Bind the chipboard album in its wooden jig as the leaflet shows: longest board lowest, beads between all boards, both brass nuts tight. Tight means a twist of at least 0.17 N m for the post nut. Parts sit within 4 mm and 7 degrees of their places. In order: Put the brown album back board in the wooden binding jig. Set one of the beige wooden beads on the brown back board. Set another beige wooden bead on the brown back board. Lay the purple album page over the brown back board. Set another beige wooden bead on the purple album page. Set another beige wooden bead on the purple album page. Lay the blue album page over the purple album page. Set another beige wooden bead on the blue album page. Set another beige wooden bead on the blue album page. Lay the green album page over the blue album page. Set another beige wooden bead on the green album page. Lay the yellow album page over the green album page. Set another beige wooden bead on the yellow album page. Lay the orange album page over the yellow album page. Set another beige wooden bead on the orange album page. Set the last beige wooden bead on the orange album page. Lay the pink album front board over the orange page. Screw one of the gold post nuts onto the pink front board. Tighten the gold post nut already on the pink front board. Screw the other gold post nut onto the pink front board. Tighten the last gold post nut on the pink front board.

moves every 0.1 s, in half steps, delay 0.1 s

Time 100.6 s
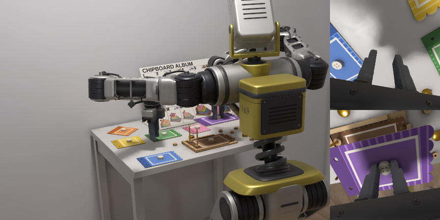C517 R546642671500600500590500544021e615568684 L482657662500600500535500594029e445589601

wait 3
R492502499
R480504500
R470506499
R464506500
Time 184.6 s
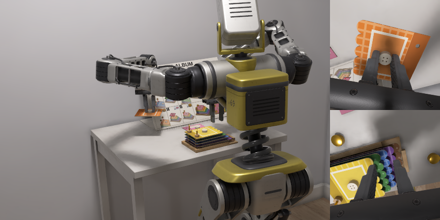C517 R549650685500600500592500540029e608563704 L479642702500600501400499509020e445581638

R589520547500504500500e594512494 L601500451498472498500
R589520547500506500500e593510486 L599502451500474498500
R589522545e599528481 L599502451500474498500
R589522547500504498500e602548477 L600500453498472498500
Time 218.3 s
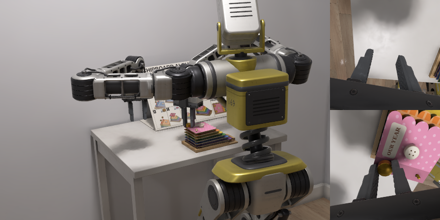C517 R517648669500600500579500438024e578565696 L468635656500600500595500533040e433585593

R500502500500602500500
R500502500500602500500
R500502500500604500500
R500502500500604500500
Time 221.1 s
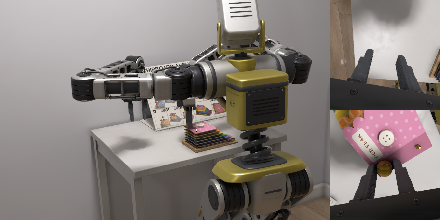C517 R517648669500600500517500402031e578565695 L468635656500600500595500533040e433585593

R500500500500396500500
R500500500500396500500
R500500500500396500500
R500500498500396500500
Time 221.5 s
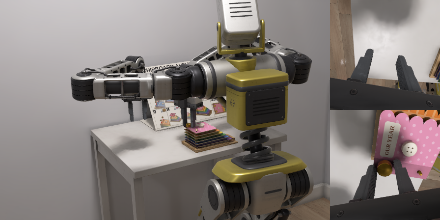C517 R517648669500600500583500444031e578568697 L468635656500600500595500533040e433585593

R500500498500396500500
R500500500500396500500
R500500500500396500500
R500500500500398500500e500510502
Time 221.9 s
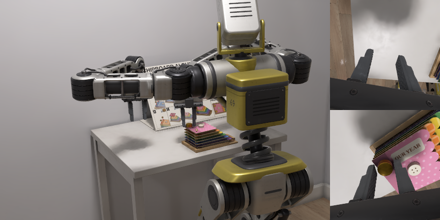C517 R517648668500600500598500520031e579572698 L468635656500600500595500533040e433585593

R500500500500398500500
R500500500500396500500
R500500500500396500500
R500500500500396500500
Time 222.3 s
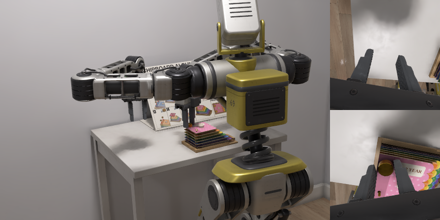C517 R517648668500600500555500584031e579575699 L468635656500600500595500533040e433585593

R500500500500396500500e502504502
R500500500500410500469
R500500500500484500500
R500500498500564500500
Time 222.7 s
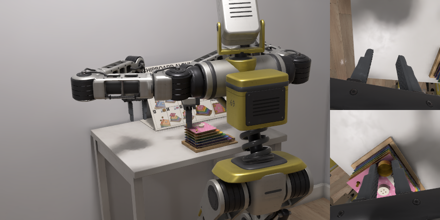C517 R517648669500600500492500600024e580577700 L468635656500600500595500533040e433585593

R500500498500598500500
R500500498500604500500
R500500498500604500500e498486496
R500500498500604500500
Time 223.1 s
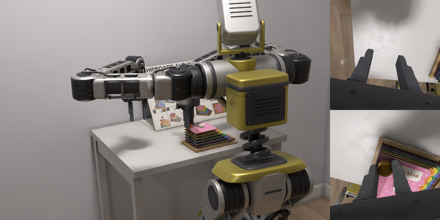C517 R517648669500600500560500580024e580575699 L468635656500600500595500533040e433585593

R500500498498604500500
R500502498498604500500
R500502498500604500500e495484494
R500500498500604500500
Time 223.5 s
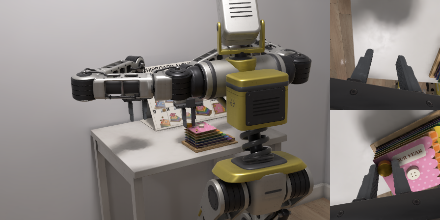C517 R517648669500600500599500513024e579573699 L468635656500600500595500533040e433585593

R500500498500604500500
R500500498500602500500
R500500498500602500500
R500500498500604500500e495480490
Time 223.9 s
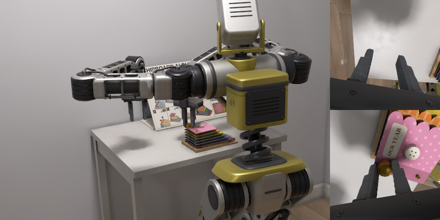C517 R517648669500600500579500439024e578570697 L468635656500600500595500533040e433585593

R500500498500604500500
R500500498500604500500
R500500498500604500500
R500500498500604500500
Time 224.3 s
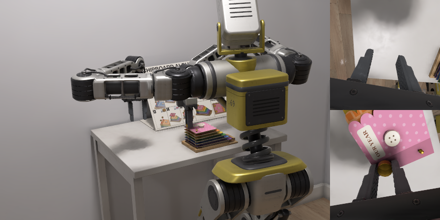C517 R517648669500600500512500401024e578566696 L468635656500600500595500533040e433585593

R500502498500604500500e493476487
R500502498500604500500
R500500498500604500500
R500500498500604500500
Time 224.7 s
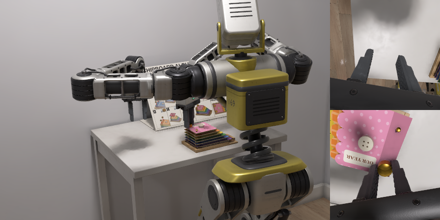C517 R517648669500600500437500422024e576561693 L468635656500600500595500533040e433585593

R500502498500604500500
R500502498500604500500
R500500498500604500500e489470475
R500500498500596500500
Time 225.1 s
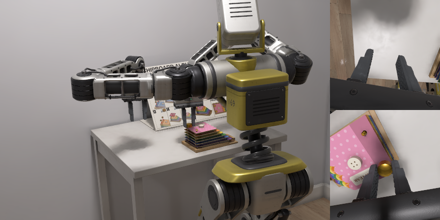C517 R517648669500600500400500491024e575556689 L468635656500600500595500533040e433585593

R500500498500558500500
R500500498500520500500
hold
hold
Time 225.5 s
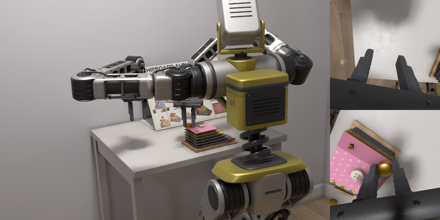C517 R517648669500600500404500527024e573552686 L468635656500600500595500533040e433585593

R500500498500454500515
R500500498500410500507
R500500502500396500500
R500500502500396500500
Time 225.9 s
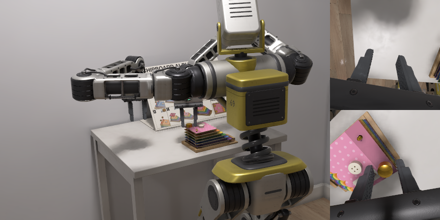C517 R517648668500600500401500484039e574554688 L468635656500600500595500533040e433585593

R500500500500398500500
R498500500500398500500
R498500500500396500500
R500500500500396500500
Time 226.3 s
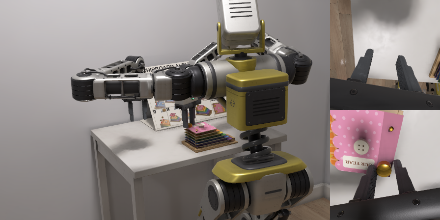C517 R517648668500600500442500419031e576560693 L468635656500600500595500533040e433585593

R502500500500396500500
R502500500500396500500e505516510
R500500500500396500500
R500500500500396500500
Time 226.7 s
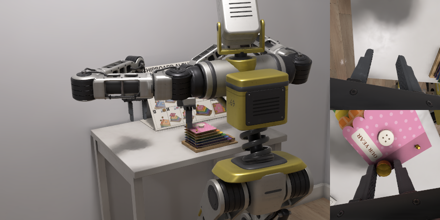C517 R517648668500600500518500402031e577565695 L468635656500600500595500533040e433585593

R500500500500396500500
R500500500500398500500
R500502500500398500500
R500500500500396500500e502510504
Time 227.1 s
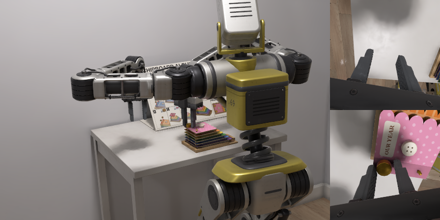C517 R517648668500600500582500443031e578569697 L468635656500600500595500533040e433585593

R500500500500396500500
R500500500500396500500
R500500500500396500500
R500500500500396500500
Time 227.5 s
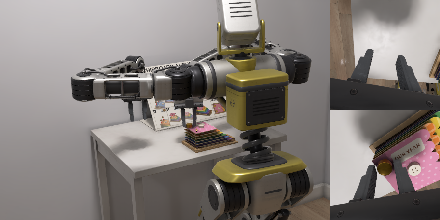C517 R517648668500600500598500519031e579572698 L468635656500600500595500533040e433585593

R500500500500396500500
R500500500500396500500
R500500500500396500500
R500500500500396500500e496504498
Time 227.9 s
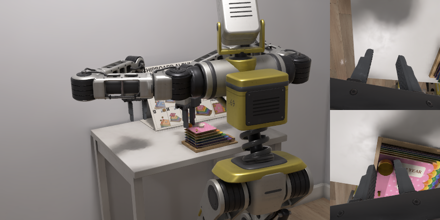C517 R517648668500600500555500584031e580576699 L468635656500600500595500533040e433585593

R500500498500398500500
R500500498500412500469
R500500500500484500500
R500500498500562500500
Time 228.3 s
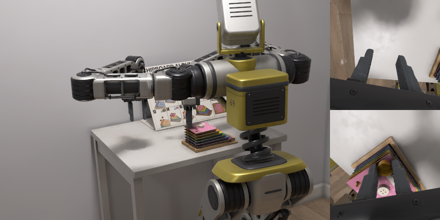C517 R517648668500600500492500600024e580577700 L468635656500600500595500533040e433585593

R500500496500598500500
R500500498500604500500
R500500498500604500500e498486496
R500500498498604500500
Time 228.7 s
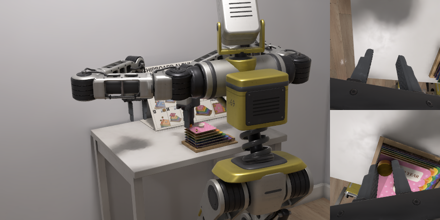C517 R517648668500600501560500580024e580576699 L468635656500600500595500533040e433585593

R500500498498604500500
R500500498498604500500
R500500498500604498500e495484494
R500500498500604498500
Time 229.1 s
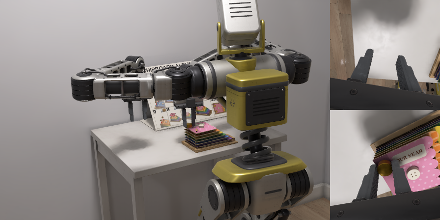C517 R517648668500600500599500513024e579573699 L468635656500600500595500533040e433585593

R502500498500604500500
R502500498498604500500
R502500498498604500500e495484492
R502500498498604498500
